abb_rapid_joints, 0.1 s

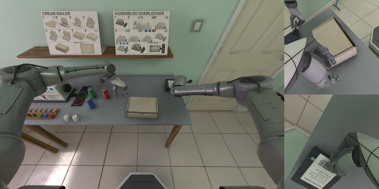R joints 69 47 -98 82 50 -44 -102, 810 -282 838, 91 -7 -40, -40 3 -91, 0, tips 17 43 134, 18 56 135, 7 47 78, -11 44 69. L joints 74 49 -79 88 108 -61 -43, 650 168 897, -10 21 -97, 1 98 21, 28, tips 15 -28 134, 25 -72 136, 7 -73 135, -11 -73 131. Torso joints 749. Base. Head 0 46. Camera 138 0 1449, 69 0 -72, 0 -100 0
T_ROB_R: MoveAbsJ [69.3,47.3,-97.9,82.2,49.7,-44.0,-101.6], vmax, fine, tool0;
T_ROB_R: g_MoveTo 0.0;
T_ROB_R: Set_thumb [17.4,43.4,134.3];
T_ROB_R: Set_index [18.2,56.3,135.1];
T_ROB_R: Set_middle [6.7,47.3,77.8];
T_ROB_R: Set_ring [-10.6,43.7,69.2];
T_ROB_L: MoveAbsJ [73.6,49.3,-79.4,88.1,107.5,-61.1,-42.5], vmax, fine, tool0;
T_ROB_L: g_MoveTo 28.1;
T_ROB_L: Set_thumb [14.9,-28.3,134.0];
T_ROB_L: Set_index [24.6,-72.4,135.5];
T_ROB_L: Set_middle [6.6,-72.7,135.3];
T_ROB_L: Set_ring [-11.4,-73.0,131.1];
Set_torso [749.0];
Set_base [0.0,0.0,0.0];
Set_head [0.1,45.9];

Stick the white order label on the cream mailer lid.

T_ROB_R: MoveAbsJ [69.3,47.3,-97.9,82.2,49.8,-44.0,-101.6], vmax, fine, tool0;
T_ROB_R: Set_thumb [18.2,54.7,130.0];
T_ROB_R: Set_index [20.0,46.5,130.9];
T_ROB_R: Set_middle [6.7,47.2,75.5];
T_ROB_R: Set_ring [-10.6,43.7,66.2];
T_ROB_L: MoveAbsJ [73.7,49.4,-79.4,88.2,107.5,-61.1,-42.5], vmax, fine, tool0;
T_ROB_L: Set_thumb [14.6,-28.3,133.8];
T_ROB_L: Set_index [25.0,-71.8,135.4];
T_ROB_L: Set_middle [6.7,-72.6,135.3];
T_ROB_L: Set_ring [-11.4,-73.7,131.2];
Set_base [-0.1,-0.1,0.0];
